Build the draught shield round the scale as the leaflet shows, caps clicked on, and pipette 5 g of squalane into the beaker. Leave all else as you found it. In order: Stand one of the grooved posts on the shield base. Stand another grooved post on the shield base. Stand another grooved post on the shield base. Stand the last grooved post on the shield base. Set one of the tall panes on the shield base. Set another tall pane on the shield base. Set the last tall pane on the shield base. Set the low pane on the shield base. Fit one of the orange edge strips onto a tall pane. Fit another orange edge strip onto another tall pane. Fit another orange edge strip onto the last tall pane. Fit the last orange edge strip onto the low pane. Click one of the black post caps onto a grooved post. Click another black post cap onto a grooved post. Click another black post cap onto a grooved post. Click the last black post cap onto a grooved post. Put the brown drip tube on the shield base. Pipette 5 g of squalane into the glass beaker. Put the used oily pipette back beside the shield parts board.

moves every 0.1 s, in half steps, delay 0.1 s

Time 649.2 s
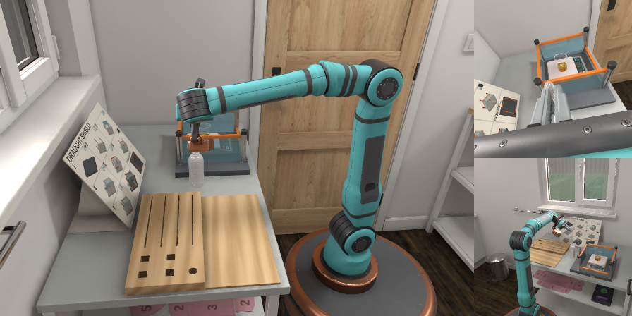C531 R465632528492550586600500509007

R504570499
R504572501
R504570501
R502558502
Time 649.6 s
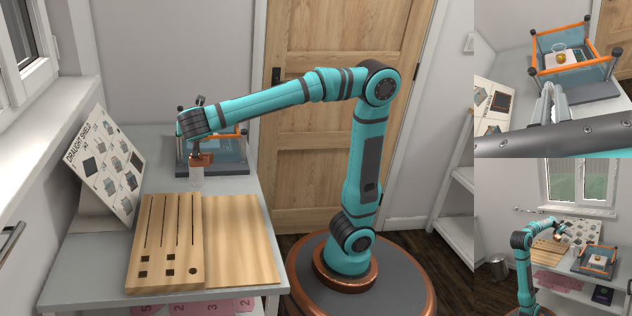C531 R465644528493551586600500508007

R502544502
R502524502
hold
hold
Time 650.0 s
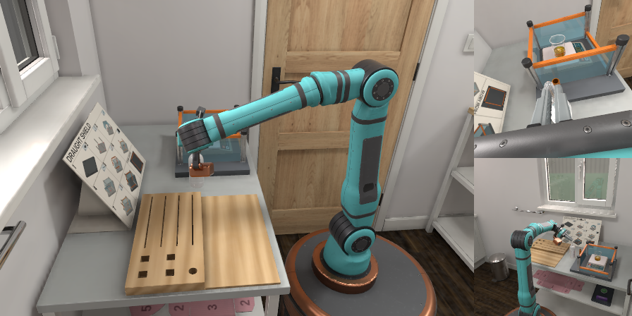C531 R465652528493551586600500509007

hold
R502498502500500500503
hold
hold
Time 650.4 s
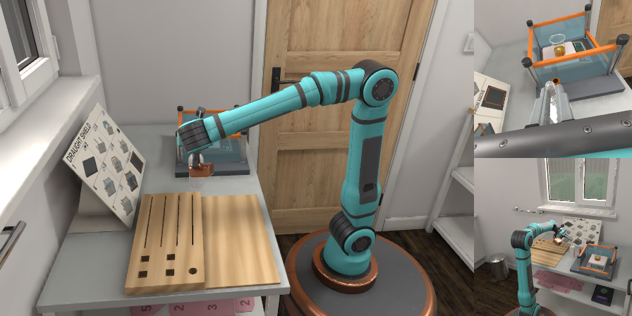C531 R465652528493551586600500509011

hold
R502478500
R502456500
R504428499
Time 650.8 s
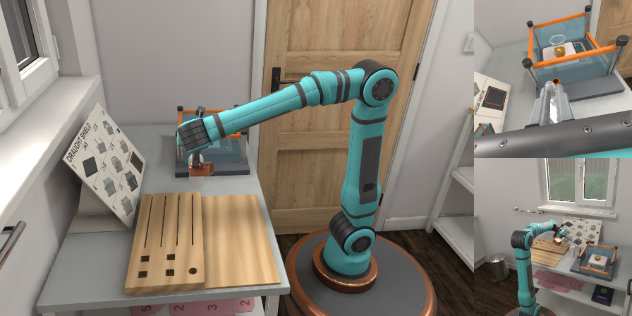C531 R465650528493551586600500509011

R504410501
R502398502
R503400506
R504418522
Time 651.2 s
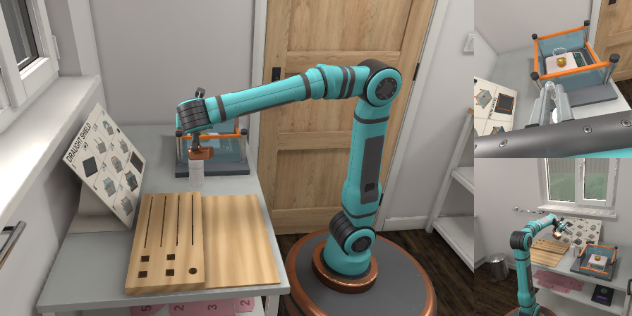C531 R465632528493551586600500509011

R506442544
R507470576
R508488604
R509500620
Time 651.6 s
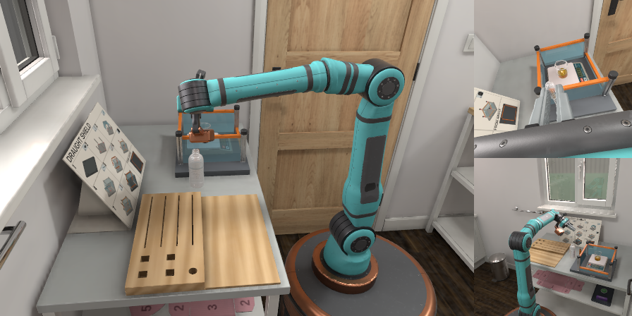C531 R465625538493551586600500508011

R510504624
R510506624
R510508624
R510512624
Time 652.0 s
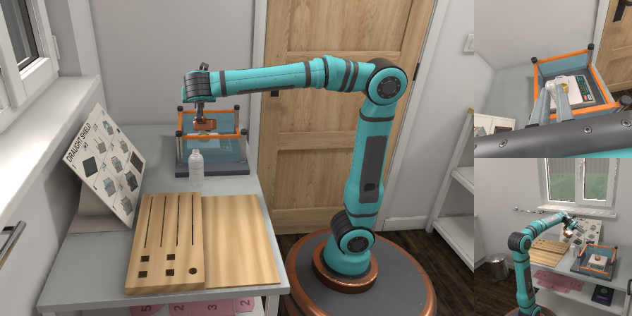C531 R467626563493551586600500508011

R510516622
R509522616
R508528604
R507534572
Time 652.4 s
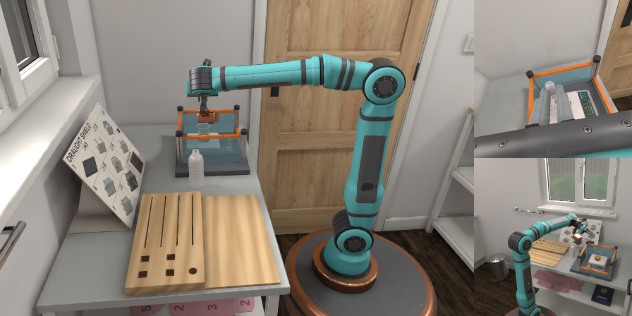C531 R468629583493551586600500508011

R505534540
R502524514
hold
hold
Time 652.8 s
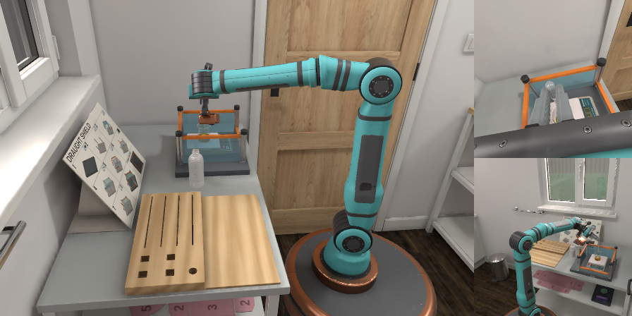C531 R468635590493551586600500509011

hold
hold
hold
R502498498
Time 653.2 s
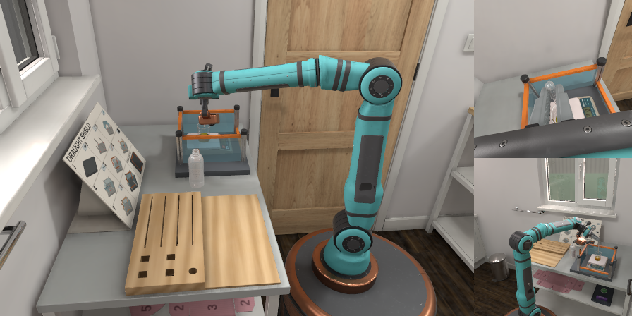C531 R468635590493551586600500509011

hold
hold
hold
R504498499500500500495
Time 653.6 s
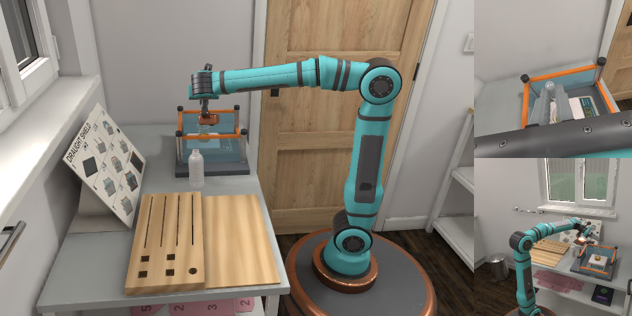C531 R468635590493551586600500509011

hold
hold
hold
hold
